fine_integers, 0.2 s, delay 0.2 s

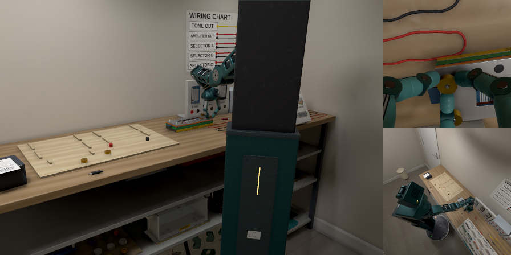R 532 236 57, 0 0 -100, -12 99 0, 22, tips 0 -19 152, 17 10 152, -17 10 152. Base. Camera -1162 88 503, 95 14 -29, 15 -99 2
53184,23569,5668,1863,-31355,-17,2173,0,-1900,15186,1656,956,15159,-1678,969,15181,0,0,0

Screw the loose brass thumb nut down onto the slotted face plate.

53156,23578,5687,14033,-28074,-43,2721,0,-2200,15192,1806,1056,15158,-1969,1143,15174,2,-1,-2
